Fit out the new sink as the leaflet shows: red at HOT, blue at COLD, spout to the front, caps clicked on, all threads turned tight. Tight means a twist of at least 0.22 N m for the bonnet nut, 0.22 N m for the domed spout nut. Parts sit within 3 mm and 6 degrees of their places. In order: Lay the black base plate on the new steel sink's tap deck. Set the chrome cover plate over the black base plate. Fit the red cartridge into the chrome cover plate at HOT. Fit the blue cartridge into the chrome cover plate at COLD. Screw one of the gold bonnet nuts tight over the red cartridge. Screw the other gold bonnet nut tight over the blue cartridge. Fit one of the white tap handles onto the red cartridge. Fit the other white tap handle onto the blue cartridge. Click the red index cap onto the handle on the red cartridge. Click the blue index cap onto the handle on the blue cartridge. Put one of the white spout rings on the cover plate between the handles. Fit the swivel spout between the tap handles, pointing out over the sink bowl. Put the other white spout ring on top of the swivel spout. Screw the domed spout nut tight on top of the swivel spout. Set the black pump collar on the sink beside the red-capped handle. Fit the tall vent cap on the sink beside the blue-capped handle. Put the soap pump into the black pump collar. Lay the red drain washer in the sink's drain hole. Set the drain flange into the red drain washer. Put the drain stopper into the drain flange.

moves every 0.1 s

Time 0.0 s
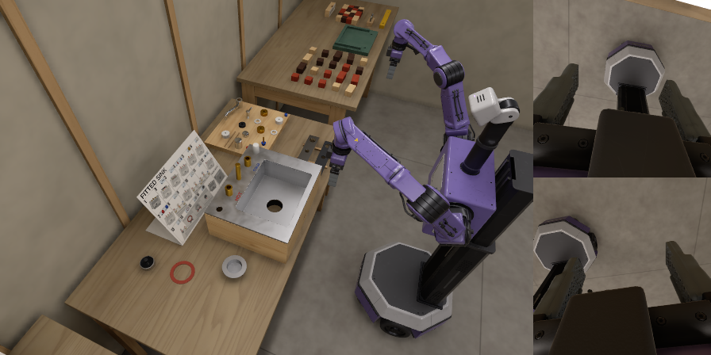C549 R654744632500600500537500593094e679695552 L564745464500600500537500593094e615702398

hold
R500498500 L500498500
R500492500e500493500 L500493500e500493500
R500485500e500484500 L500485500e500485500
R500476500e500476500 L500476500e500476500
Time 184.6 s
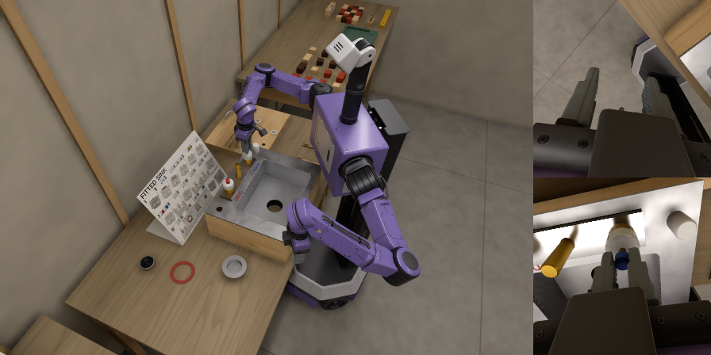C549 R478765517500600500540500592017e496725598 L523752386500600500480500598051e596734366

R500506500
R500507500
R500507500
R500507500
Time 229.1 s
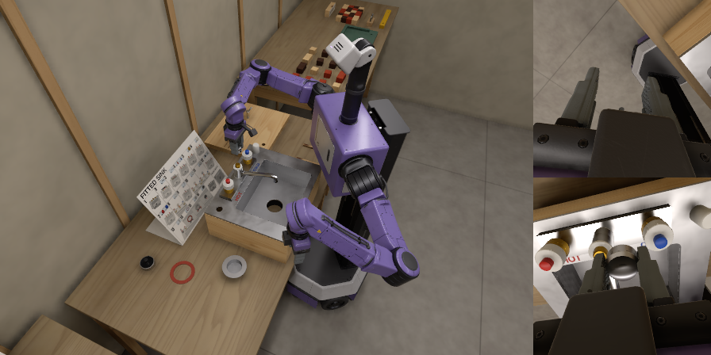C549 R469754504501600501541499591035e491713586 L523752386500600500480500598051e596735366

R499513463499497501500
R499523479
R499524491
R499517498
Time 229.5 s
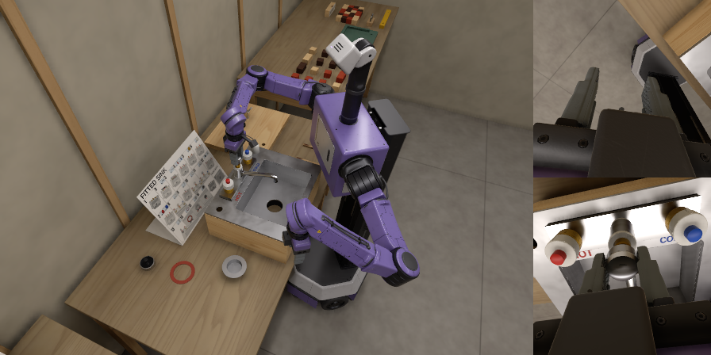C549 R469761496500600501540500592035e488716578 L523752386500600500480500598051e596735366

hold
hold
hold
hold
R501502500
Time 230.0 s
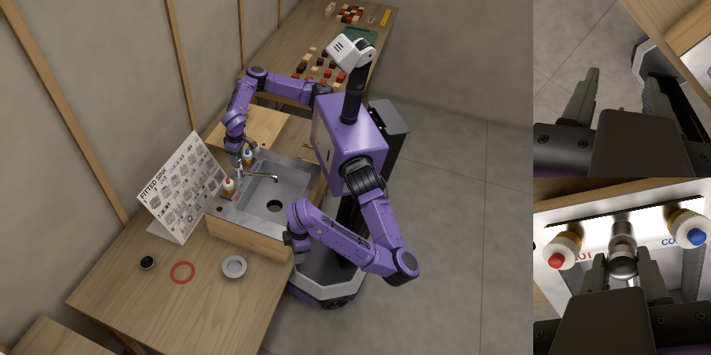C549 R469762496500600500539500592035e488717578 L523752386500600500480500598051e596735366

R501504501
R501506500
R500506500500501499500
R500506500500508499500
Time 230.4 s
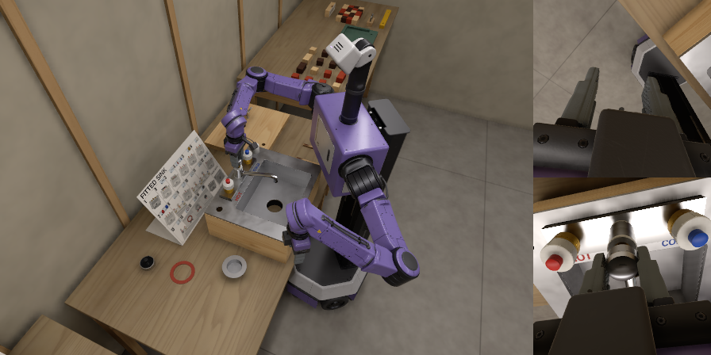C549 R470763497500600500540500592035e488718578 L523752386500600500480500598051e596735366

R500506500500515500500
R500505500500521500500
R500504500500524501500
R500503500500525500500
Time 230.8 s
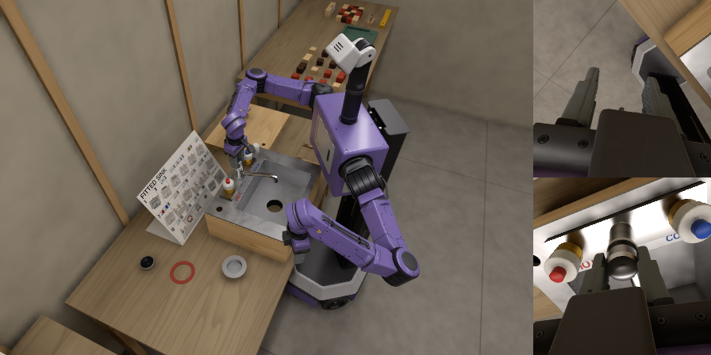C549 R469765497500600500556499583035e487719578 L523752386500600500480500598051e596735366

R500502500500524500500
R500500500500517500500
hold
hold
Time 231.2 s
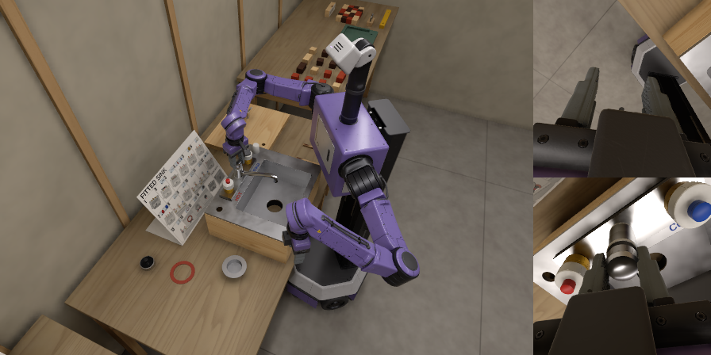C549 R469766497500600500573499569035e487720578 L523752386500600500480500598051e596735366

hold
hold
R500503500
R500505500500504500500e499508499
R500505500500523500500
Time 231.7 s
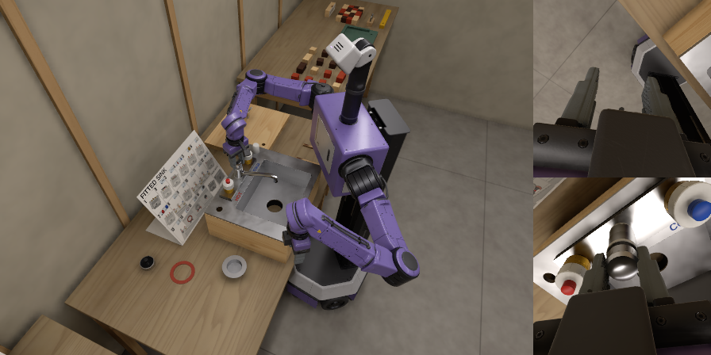C549 R469766497500600500574500568035e487721578 L523752386500600500480500598051e596735366

R500503500500545500500
R500501500500563500500
R500501500500571500500
R500501500500573500500e499518496
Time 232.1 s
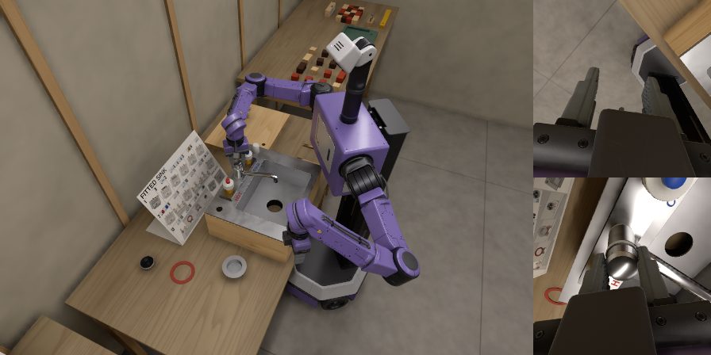C549 R470767497500600500596500527035e487725577 L523752386500600500480500598051e596734366

R500501500500574500500
R500501500500574500500
R500501500500574500500
R500501500500574500500e500519494
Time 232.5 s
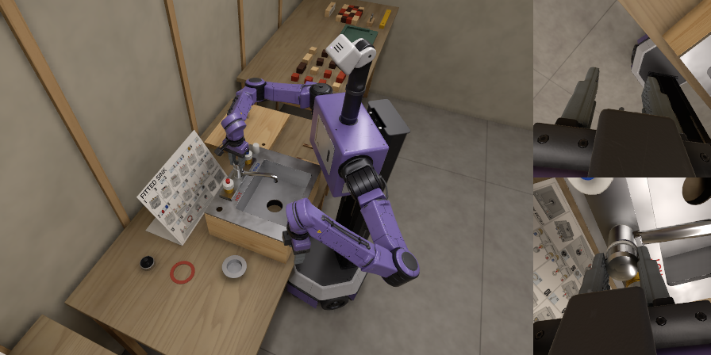C549 R469767497500600500580500440035e487731577 L523752386500600500480500598051e596735366

R500501500500574500500
R501501500500575500500
R501501500501575500500
R501501500501574500500e502522493
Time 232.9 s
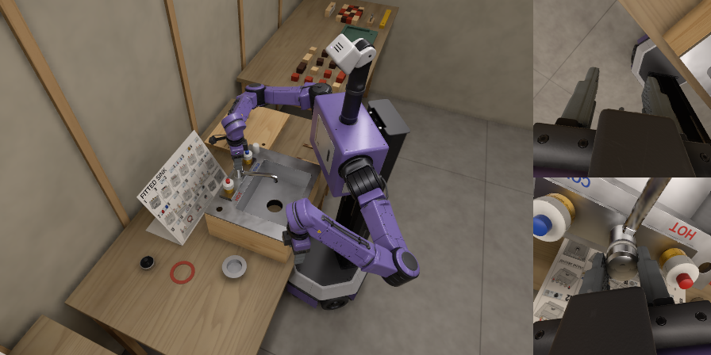C549 R469767497500600500511500401035e487737575 L523752386500600500480500598051e596735366

R501501499501574500500e501516492
R501501499500574500500e501510495
R501501499500574500500e500503497
R501501499500574500500e500500500
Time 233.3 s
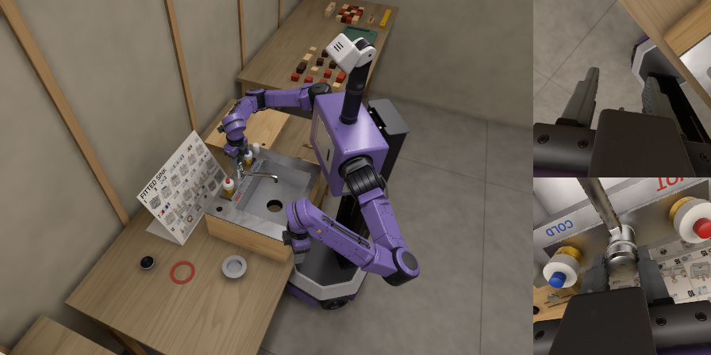C549 R469767497500600500435500424035e487740574 L523752386500600500480500598051e596735366

R501501499500574500500e500501499
R500501499500574500500e500501500
R500501499500573500500e500501499
R500501499500565500500
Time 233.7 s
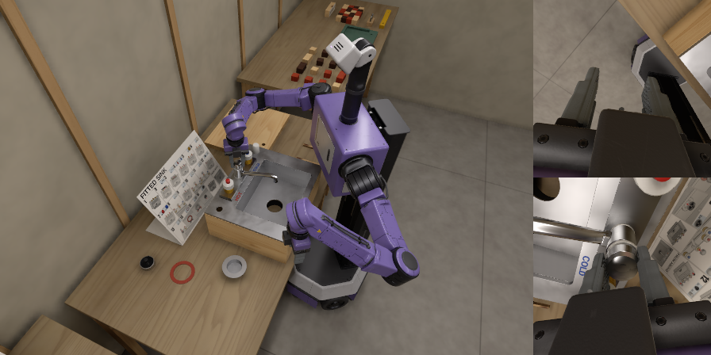C549 R469767497500600500400500496035e487741574 L523752386500600500480500598051e596735366

R500501499500555500500
R500501499500541500500
R500501499500529500500
R500501499500517500500
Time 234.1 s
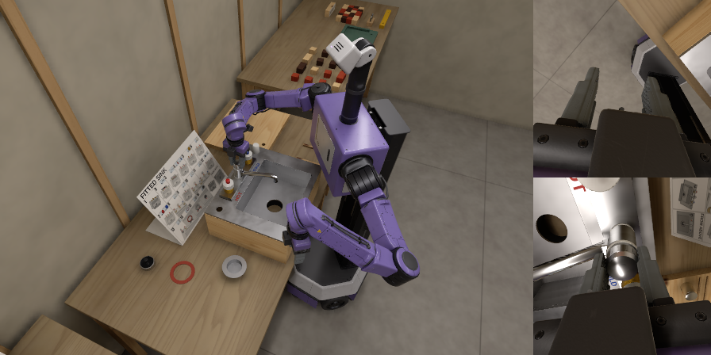C549 R470767497500600500412500547035e488742573 L523752386500600500480500598051e596735366

R500501499500508500513
hold
hold
hold
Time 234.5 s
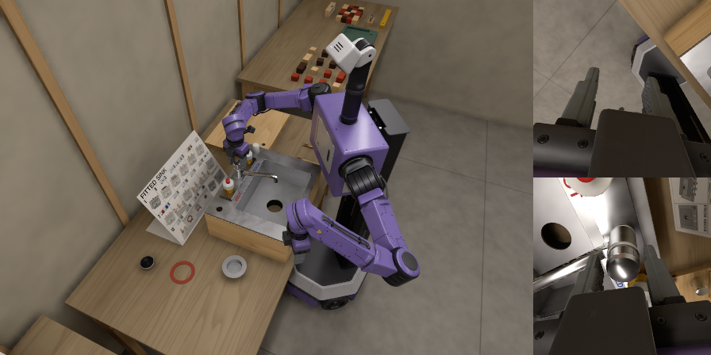C549 R469767496500600500415500553048e488743572 L523752386500600500480500598051e596735366

R500500500500496500500
R500500500500478500500
R500500500500456500500
R500500500500439500500
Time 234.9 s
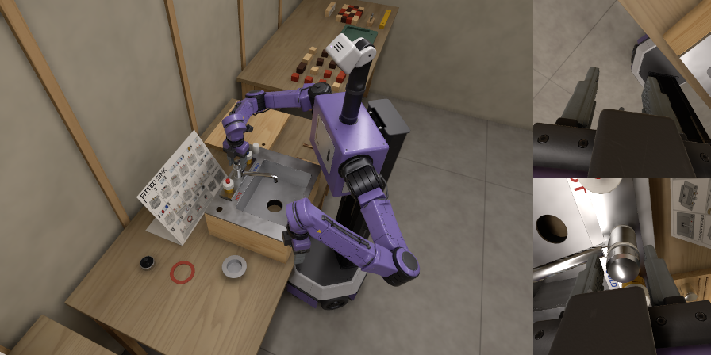C549 R470767496500600500407500536048e488742573 L523752386500600500480500598051e596735366

R500500500500431500500
R501500501500428499500
R500500501500428500500
R500499501500428500500
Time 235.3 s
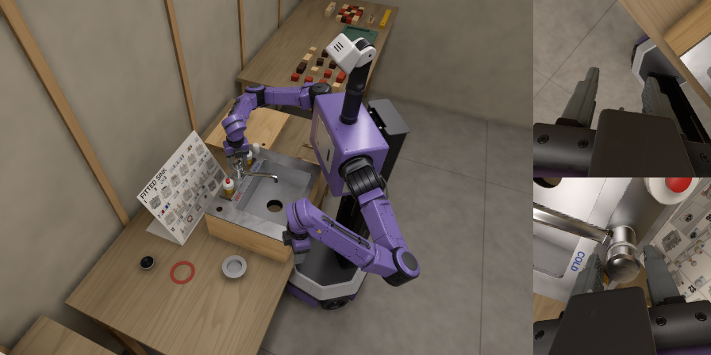C549 R470767497500600501408500460048e487736575 L523752386500600500480500598051e596735366

R500499500500428500500
R500499500500428500500
R500500500500428499500
R500500500500428499500e500485503
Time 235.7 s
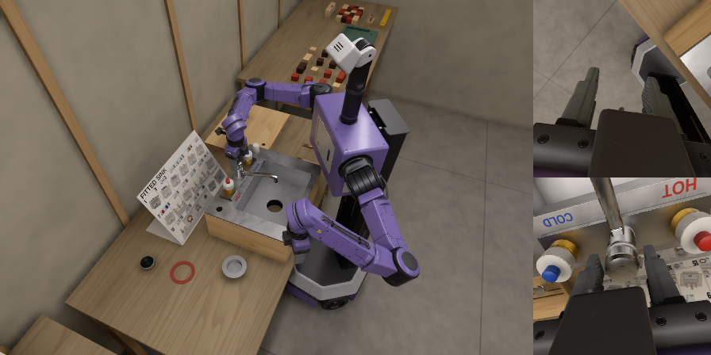C549 R470767497500600501464501407048e487729577 L523752386500600500480500598051e596735366

R500500500499428499500
R500500500499428500500
R500499500499428500500
R500500501500427500500
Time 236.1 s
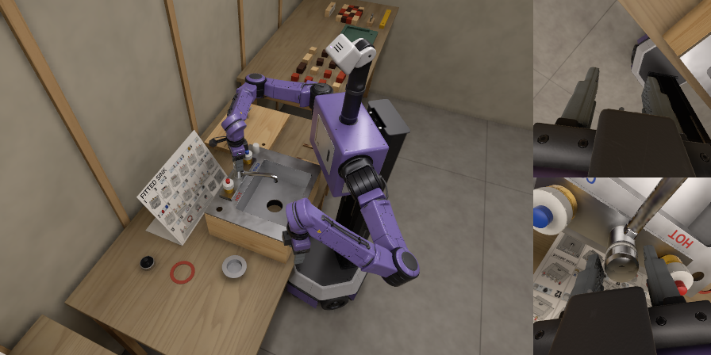C549 R469767496500600500542500409048e487724578 L523752386500600500480500598051e596735366

R500500501500427500500e501486501
R500500500500428500500
R500500500500428500500
R500500500500428500500
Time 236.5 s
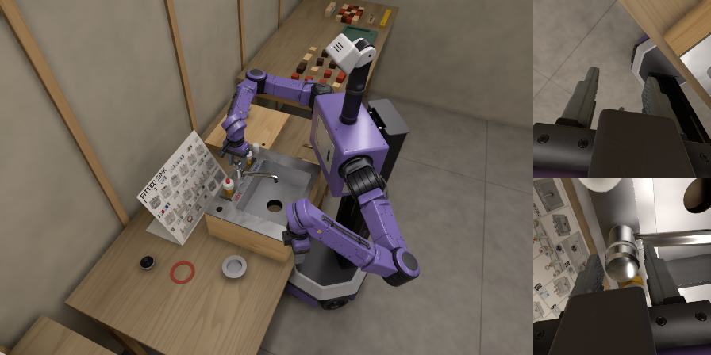C549 R469767496500600500595500467048e487720578 L523752386500600500480500598051e596735366

R500499500500428499500
R500499500500428499500e502488502
R500499500500427499500
R500500500500427500500
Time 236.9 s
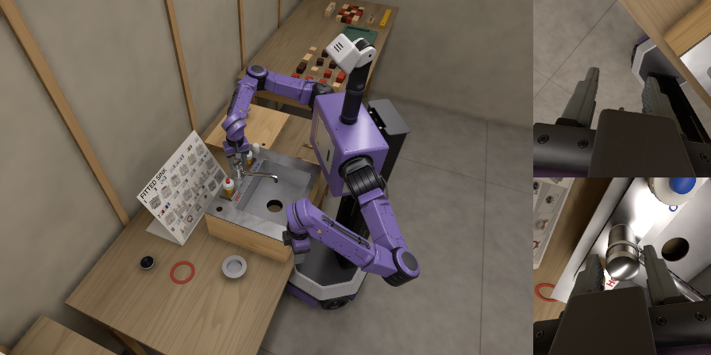C549 R470767496500600500589500545048e488715578 L523752386500600500480500598051e596735366

R500500500500429500500
R500500500500437500500e501493499
R501500501500446499500
R500500500500459499500
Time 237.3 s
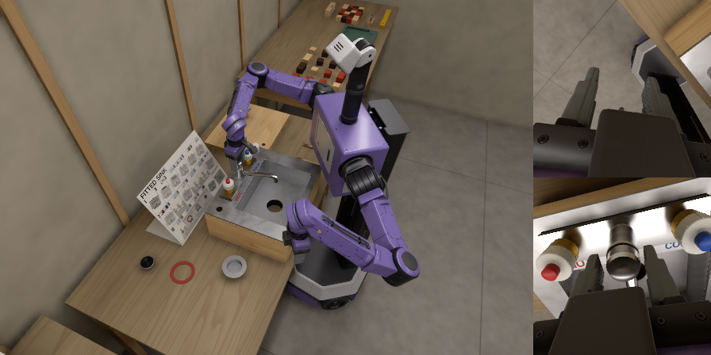C549 R470767496500600501536500593048e488712578 L523752386500600500480500598051e596735366

R500500500500471500500
R500500500500483500500
hold
hold
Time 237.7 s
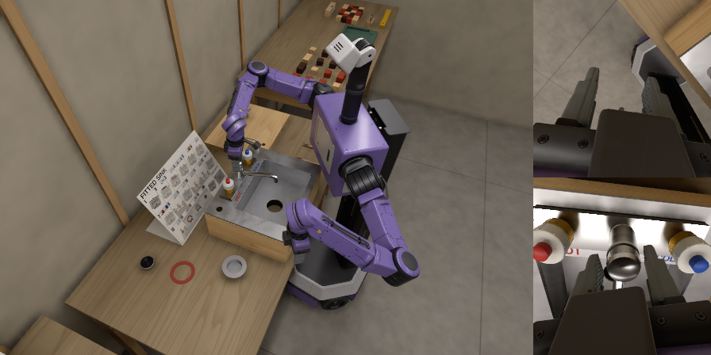C549 R470767496500600500511500599048e489711578 L523752386500600500480500598051e596735366

hold
hold
R500500500500500500460
R500500500500500500460
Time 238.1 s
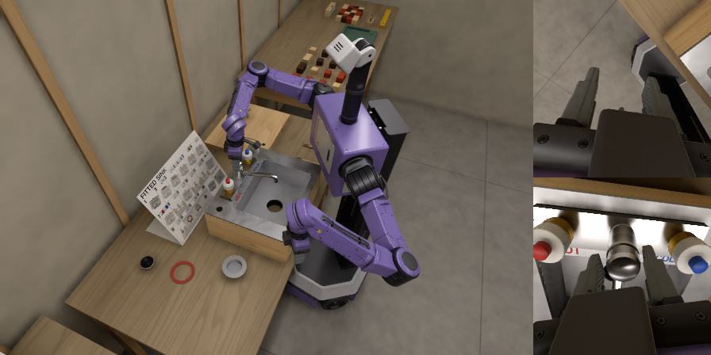C549 R470767497500600501511499599035e489711578 L523752386500600500480500598051e596735366

R500500499499500500465
hold
R500500500500504500500
R500500500500522500500
R500500500500544500500
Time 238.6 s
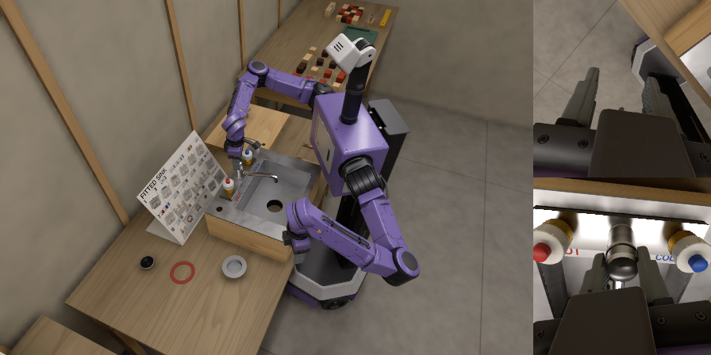C549 R470767497500600501516499599034e489711578 L523752386500600500480500598051e596735366

R500500500500561500500
R500500500500569501500
R500500500500571501500e498512500
R500500500500572501500
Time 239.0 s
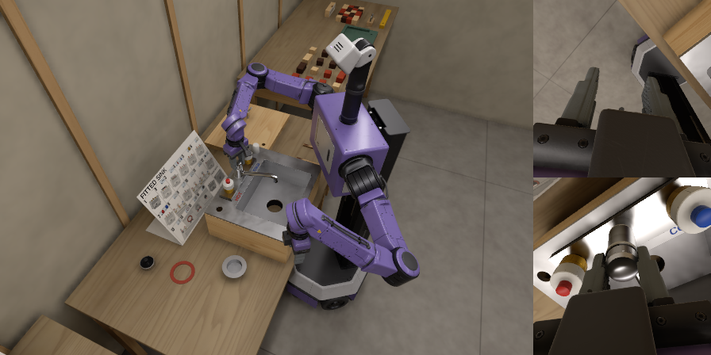C549 R470767497500600500576499565034e488714578 L523752386500600500480500598051e596735366

R500500500500573501500
R500500500500573501500
R500500500500573501500e498515499
R500500500500572500500
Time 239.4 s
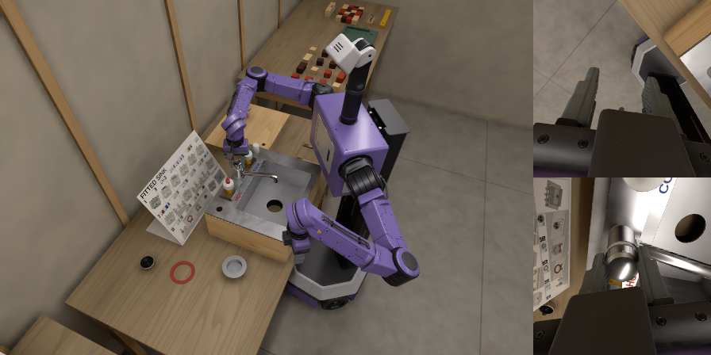C549 R469767497500600500600500490034e488718578 L523752386500600500480500598051e596735366

R500500500501572500500
R500500500501572500500
R500500500501573500500
R500500500501573500500e498516497
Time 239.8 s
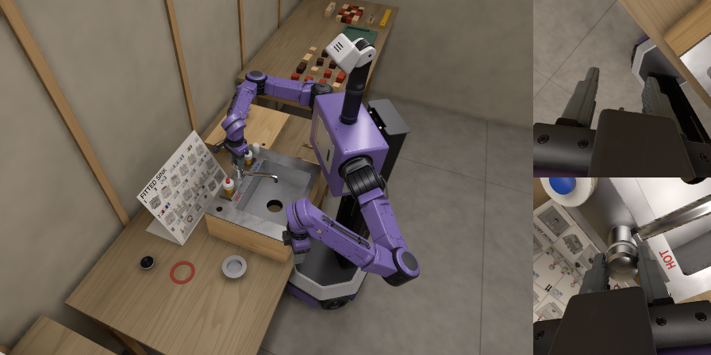C549 R469767497500600500563499422034e487723578 L523752386500600500480500598051e596735366

R501500500501573500500
R501500500501573500500
R501500500501572500500
R501500500501572500500
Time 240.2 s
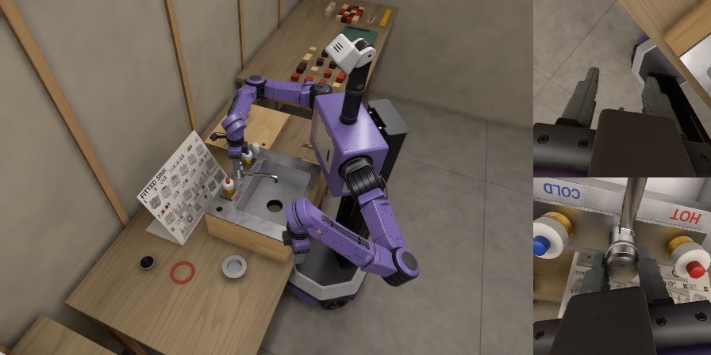C549 R469767497500600500487500401034e487728577 L523752386500600500480500598051e596735366

R501500499501572500500e500520495
R501500499501573500500
R501500499501573500500
R501500499500573500500
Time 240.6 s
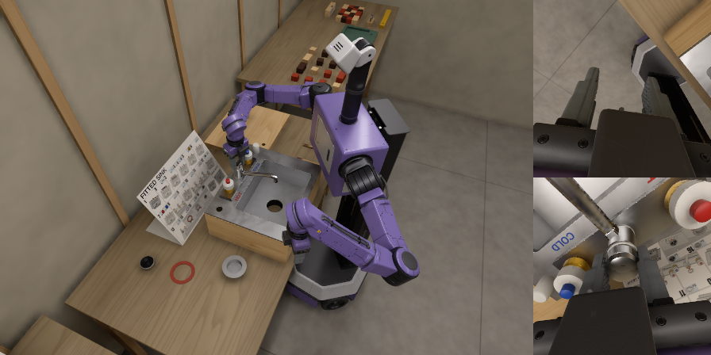C549 R469768497500600500420500441035e487734576 L523752386500600500480500598051e596735366

R500500499500572499500
R500500499500571500500
R500500499500563500500
R500500499500554500500
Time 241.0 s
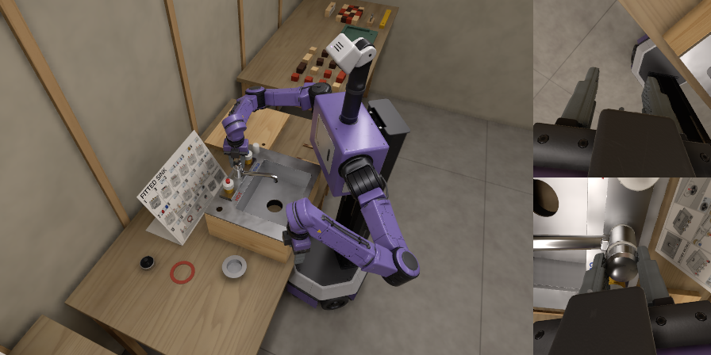C549 R469768497500600500401500514034e487740574 L523752386500600500480500598051e596735366

R500500499500541500500
R500500499500529500500
R500500499500517500500
R500500499500508500514
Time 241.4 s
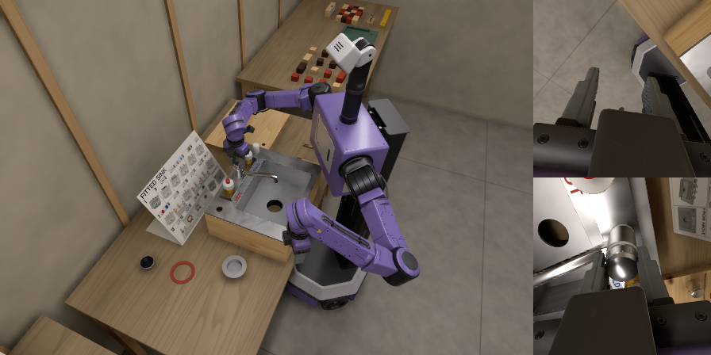C549 R470768497500600501414500551034e488742573 L523752386500600500480500598051e596735366

hold
hold
hold
R500500500500496500500
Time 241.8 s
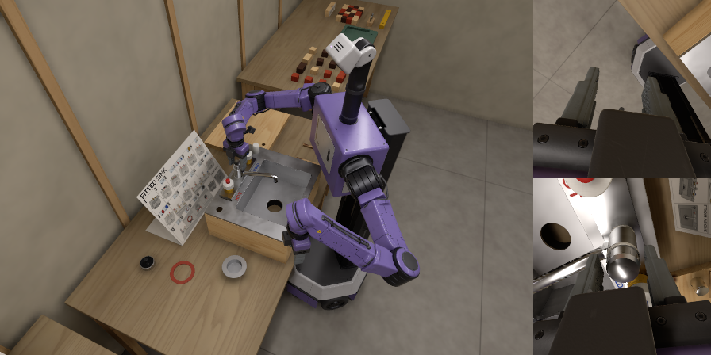C549 R469768496500600501415500553048e488742573 L523752386500600500480500598051e596735366

R500500500500478500500
R500500500500456500500
R500500500500439500500
R500499500500431499500
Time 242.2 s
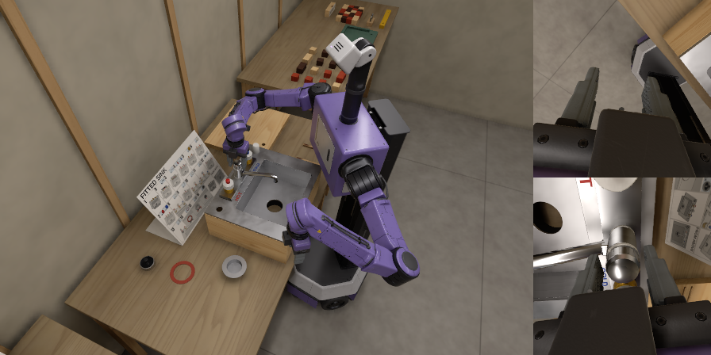C549 R469768496500600501402500519048e487740574 L523752386500600500480500598051e596735366

R500499501500428499500
R500499501500428499500
R500500501499428500500e500486507
R500500500499428500500
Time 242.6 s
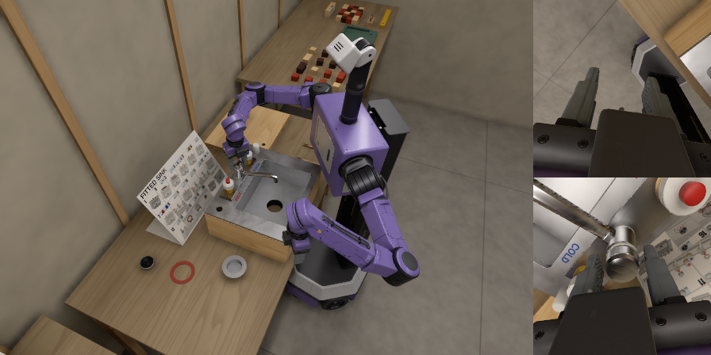C549 R469768497500600501418501443048e487733576 L523752386500600500480500598051e596735366

R500500500499428500500
R500500500500427500500
R500500500500428500500
R500499500500428500500
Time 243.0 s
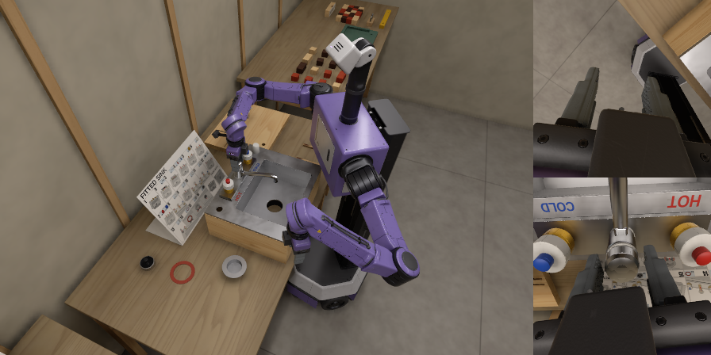C549 R469768497500600500484500401048e487728577 L523752386500600500480500598051e596735366

R500499500500428500500
R500499500500428500500e501487503
R500500500500428500500
R500500500500428499500
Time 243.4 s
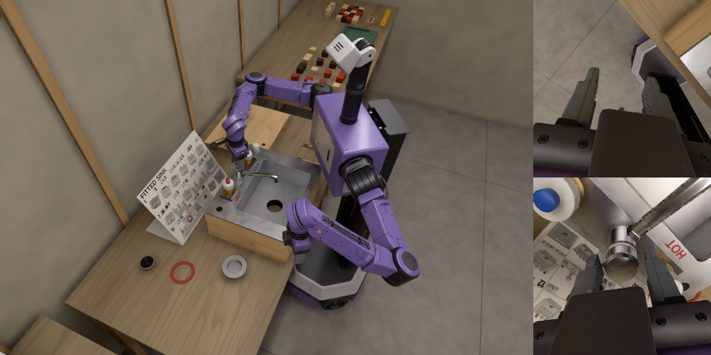C549 R469768496500600500559501420048e487723578 L523752386500600500480500598051e596735366

R500500501500427499500
R500500500500427499500
R500500500499427500500
R500499500499428500500e502488502
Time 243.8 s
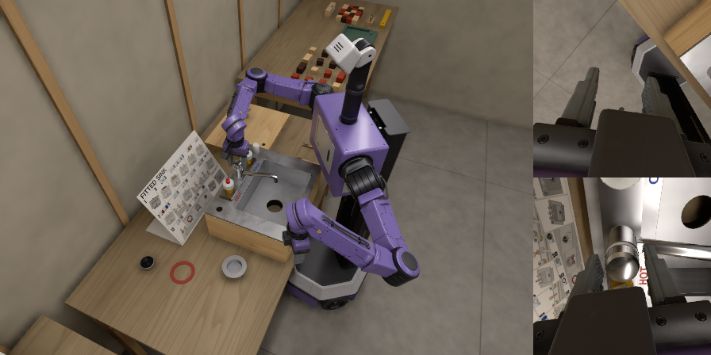C549 R470768496500600501599500487048e488718578 L523752386500600500480500598051e596735366

R500499501499428500500
R500500501500428500500
R500500500500428500500
R500500500500429500500e501491498
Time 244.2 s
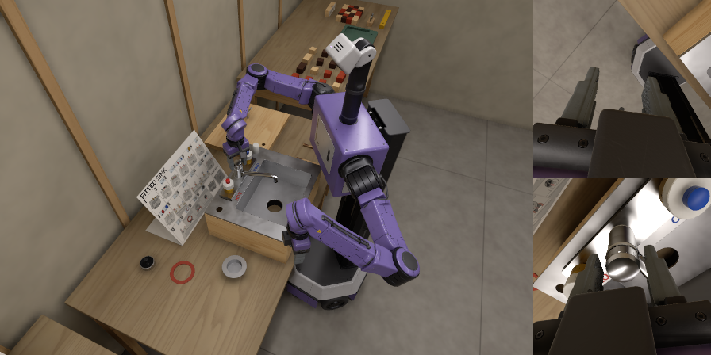C549 R469768497500600500578500562048e488714579 L523752386500600500480500598051e596735366

R500499500500436500500
R500500500500446499500
R500500500500459500500
R500500500500471500500
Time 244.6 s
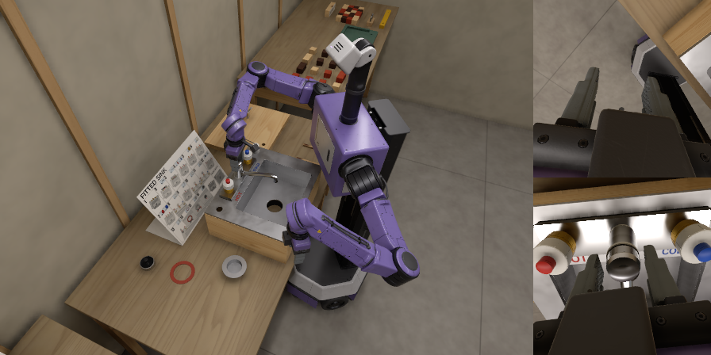C549 R469768497500600500525500597048e489712578 L523752386500600500480500598051e596735366

R500500500500483500500
hold
hold
hold
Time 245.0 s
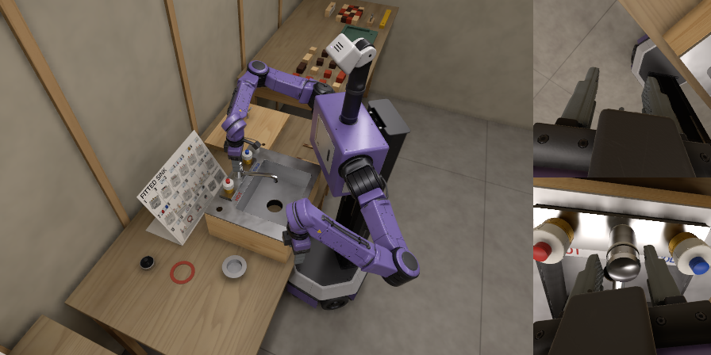C549 R469768496500600500511500599048e489711578 L523752386500600500480500598051e596735366

hold
R500500500500500500460
R501500500500500500460
R501500500500500500460
R500500500500500500490
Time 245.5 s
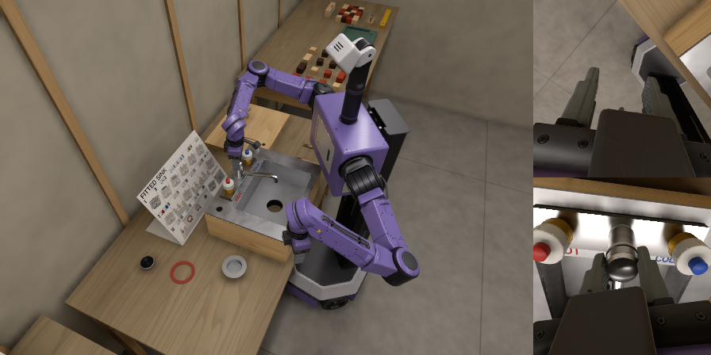C549 R469768497500600500511500599035e489711578 L523752386500600500480500598051e596735366

R500500500500504500490
R500500499500522500490
R500500499500544500500
R500500499500561500500e498510500
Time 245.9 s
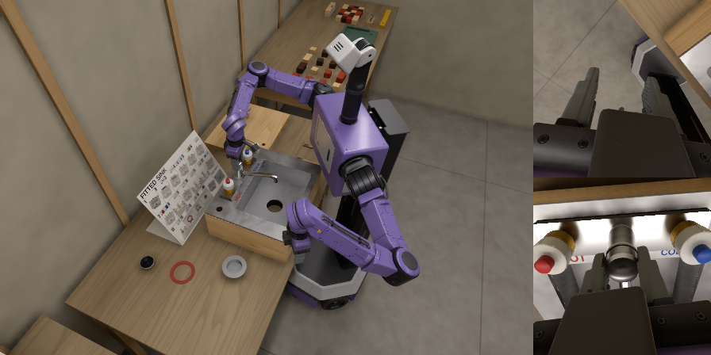C549 R469768497500600500537500593035e489712578 L523752386500600500480500598051e596735366

R500500499500569500500
R500500499500572500500
R500500499500573500500
R500500499500573500500e498514500
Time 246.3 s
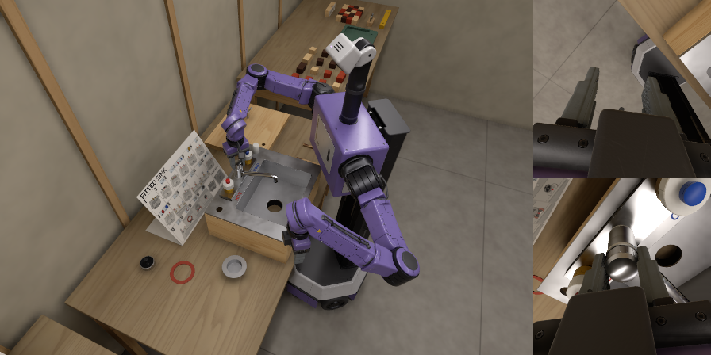C549 R469768497500600500592500540035e488715578 L523752386500600500480500598051e596735366

R500500499500573500500
R500500499500573500500
R500500499500573500500
R500500499501573500500e498516498
